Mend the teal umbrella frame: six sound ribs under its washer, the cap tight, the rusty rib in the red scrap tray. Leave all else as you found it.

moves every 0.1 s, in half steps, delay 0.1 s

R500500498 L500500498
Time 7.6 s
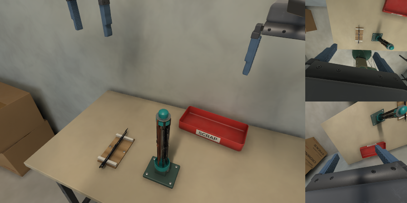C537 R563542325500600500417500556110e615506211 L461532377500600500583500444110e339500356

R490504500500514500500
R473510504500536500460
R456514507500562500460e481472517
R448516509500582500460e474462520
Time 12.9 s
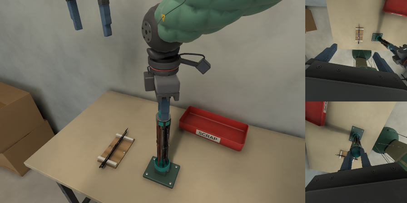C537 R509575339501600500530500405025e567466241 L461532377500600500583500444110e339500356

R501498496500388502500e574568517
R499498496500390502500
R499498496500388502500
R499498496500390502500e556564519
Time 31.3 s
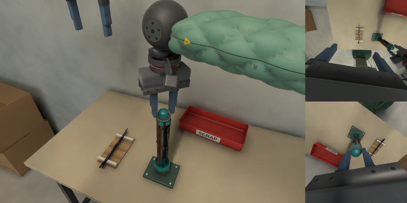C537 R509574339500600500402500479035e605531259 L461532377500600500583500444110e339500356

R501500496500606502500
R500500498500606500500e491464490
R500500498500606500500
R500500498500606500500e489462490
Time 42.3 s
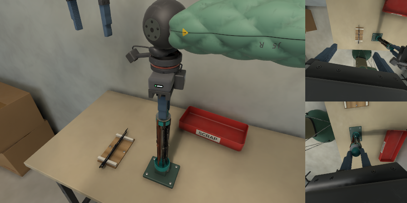C537 R509574339501600500507500600025e600511253 L461532377500600500583500444110e339500356

R494498497500392502500e515548517
R495498495500392502500
R495498495500390502500e513550516
R495498493498390502500
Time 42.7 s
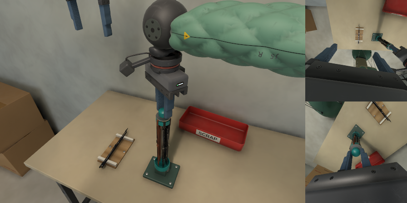C537 R509574339501600501435500576025e603520256 L461532377500600500583500444110e339500356

R495496493498388502500e510546516
R495496493498390502500
R497498493498390502500e508542513
R497500493498390500500
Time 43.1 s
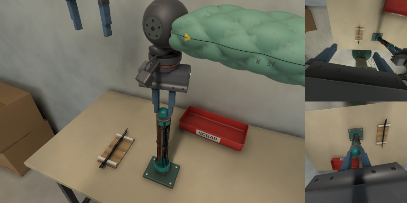C537 R509573339500600500401500517025e604526258 L461532377500600500583500444110e339500356

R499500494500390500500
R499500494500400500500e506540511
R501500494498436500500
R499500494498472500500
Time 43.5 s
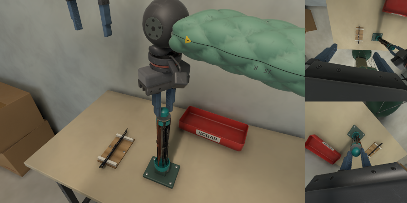C537 R509573339500600501416500446025e605534260 L461532377500600500583500444110e339500356

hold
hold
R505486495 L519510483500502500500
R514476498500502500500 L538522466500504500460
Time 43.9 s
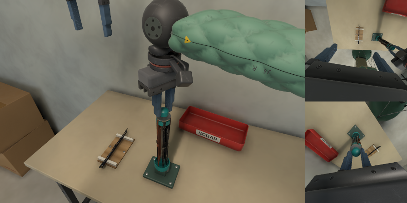C537 R509573339500600500419500442025e605535261 L461532376500600500583500444110e339500356

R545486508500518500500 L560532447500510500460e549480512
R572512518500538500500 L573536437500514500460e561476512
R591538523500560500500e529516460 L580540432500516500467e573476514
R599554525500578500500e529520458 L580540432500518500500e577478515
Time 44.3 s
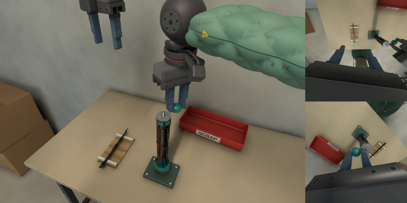C537 R522574343500600500406500465026e610536254 L477540364500600500577500436052e352495359

R596564522500590500500e529524462 L578540432500520500500e581478516
R588574521500596500500e524528467 L579544430500520500500e585482514
R578582519500598498500e520530475 L578548434500518498500e587488515
R566588517502600498500e517534481 L575554438500518498500e589492515
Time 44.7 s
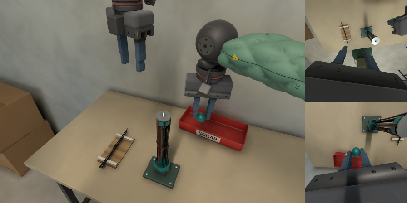C537 R541590348500600499406500533025e615541247 L494550350499600500567500426052e369490362

R548594516502598500500e512536492 L570558445500516500500e587496515
R532606515500598500500 L563562450500512500500e583502514
R515612517500598500500 L545558463e563508513
R501616518500596498500 L526548476e541508511
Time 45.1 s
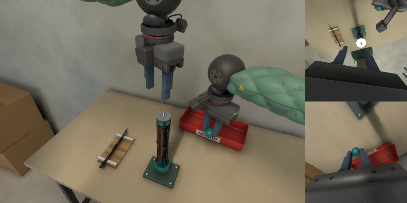C537 R549609352499600499443500582025e617547246 L506561341499600500560501420052e383489364

R492616521500586498500 L510528488
R490612521502574500500
R493592515502550500500
R497570508502528500500 L498500500
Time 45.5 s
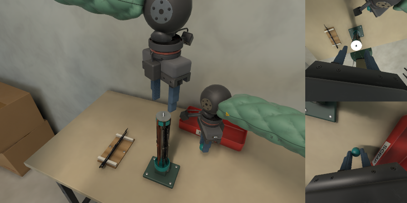C537 R548633356499600499499501600025e615557251 L509566339499600500560500420052e388490365

R498550502
R498534500
R498518498500500500500
R500506498500500500520
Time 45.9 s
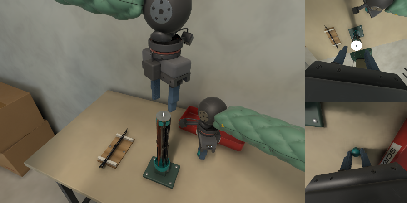C537 R548642357499600500507500600025e615563253 L509566339500600500560500420052e388490365

hold
hold
hold
hold
hold
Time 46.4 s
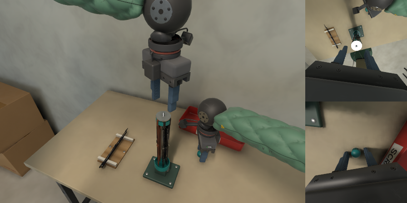C537 R548643357499600500507500600046e615564253 L509566339499600500561500420052e388490365

hold
hold
hold
L499500496
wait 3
L497514495490500511500
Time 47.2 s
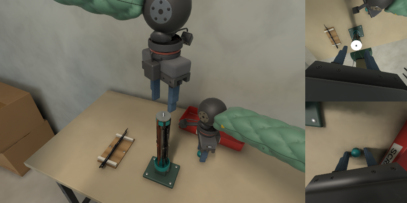C537 R548643357499600500507500600046e615564253 L509566339499600500560500420052e388490365

L495528493482500523500
L497538493479500529500
L497536493481500527500e552522515
L495530493487500518500e537518510
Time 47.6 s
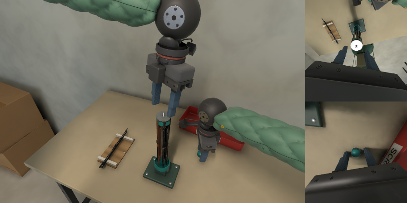C537 R548643357499600500507500600046e615564253 L508572338484598488561500420052e397494368

L497524495e521516510
L498514498498500502500e511510508
hold
hold
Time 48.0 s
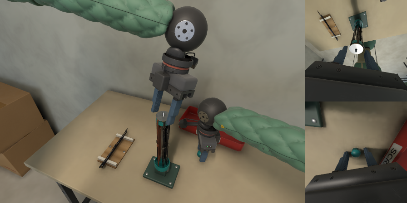C537 R548643357499600500507500600046e615564253 L508576338478596483560500420052e399496369

L498500498500500500483
hold
L498500500
hold
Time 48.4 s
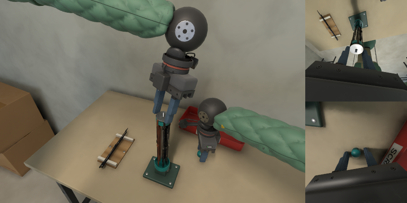C537 R548643357499600500507500600046e615564253 L508576338478596483560500420037e399496369

hold
hold
R498476498 L498484498
R499452494500502498500 L496468497
R500436476500506498500 L482460499
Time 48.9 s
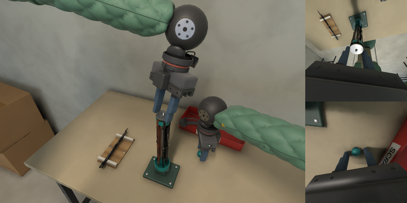C537 R548640357499600500507500600046e615563253 L508574338478596483560500420037e399496369

R502438454503514496470e516462462 L459466503
R503436434507534493500e521454447 L427488512500502500500e429506500
R500434417512554490500 L401512522500504500500e408520507
R493436410516568489500 L395538531500506500500e404538514
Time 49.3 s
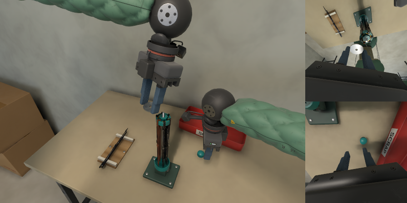C537 R548624344505600505530494595018e620552241 L494570340478596483559500419037e383496368

R489436409520578487500 L402560538500506500500e410552517
R482442416522580490500 L420576543500508500500e428556518
R477444421526582492500 L433586548500508502500e446558519
R470444428530580493500 L453594549502508502500e468556521
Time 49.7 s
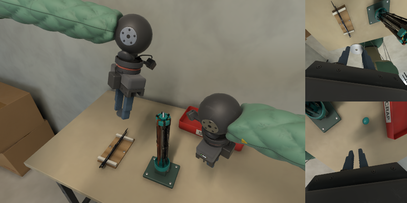C537 R545611326519597515576476560016e623542229 L476585349477596484555499416037e366507372

R463444433531578495500 L471600552502508500500e490556523
R455444444535578498500 L491606553500508500500e508552526
R447446455536576500500 L509604552500508500500e532546528
R435448467538574500500 L530604550502508500500e554546531
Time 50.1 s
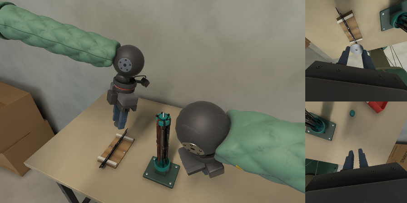C537 R537601315530592524594466511016e622536228 L472604359476596485551499414037e364516375

R424450481542570503500 L545598546502508500500e570542530
R417454500544570505500 L562592541502506498500e584542528
R412456520545568508500 L578582533500506498500e597536524
R408462539547562508500e405418610 L589572525500506498500e610534521
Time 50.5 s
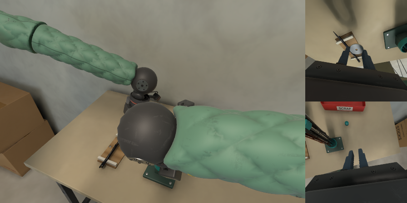C537 R519589313544583534582478448016e609523248 L485627370475596487546499411037e382526383

R412472554545556508500e383386594 L592564518502504498500e611534517
R427484559534542506500e398416578 L570550506502502498500e585530510
R441494559521526506500e428470569 L547540500
R464508555512512504500e459504554 L525534498
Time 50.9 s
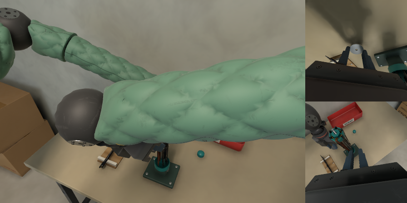C537 R504585324552576538563497422016e591507262 L499638373475596487544500410037e398531385

R484516546 L511528498
R493514527502500500500 L503516496
L501506496500500500519
hold
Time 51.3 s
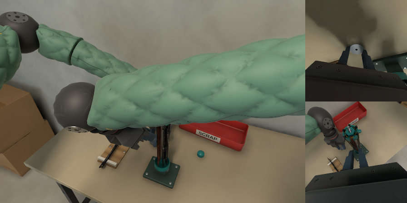C537 R500587332552576539560500420016e584508271 L501642373475596488544500410037e402534386

hold
L497506504
hold
hold
R505510505500502500500
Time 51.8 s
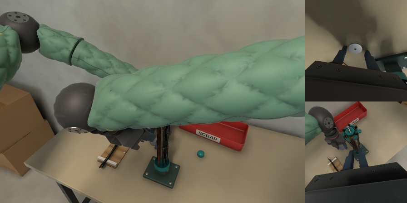C537 R500587332552576539560500420016e584508271 L501642372475596488544500410054e402534386

R512520510500504500500 L497506504
R516524511
R515522509500502500500
R513518508
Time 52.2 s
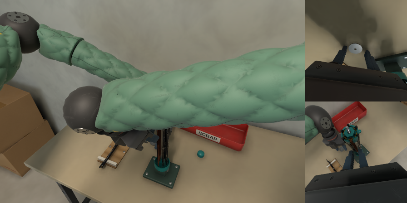C537 R503592334553576538559500419016e585511272 L501642372475596487544500410054e402534386

R511516508
hold
hold
R500500498
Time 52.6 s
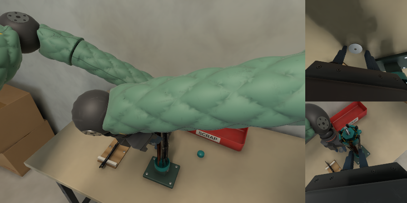C537 R504594336553576538559500419016e586513272 L501642372475596487544500410054e402534386

R500500498500500500484
hold
hold
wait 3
R500492498 L493482503
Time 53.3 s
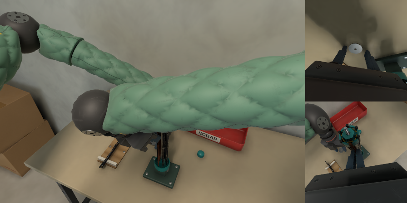C537 R505594336553576538559500419004e586513272 L501642372475596487544500410054e402534386

R498484498 L484456499504494499482
R495474495502502498500 L456440484512474492500
R493470493503502496500 L428442472518452487500e384476491
R488466490505500493500e482472497 L413452473521440483500e360500489
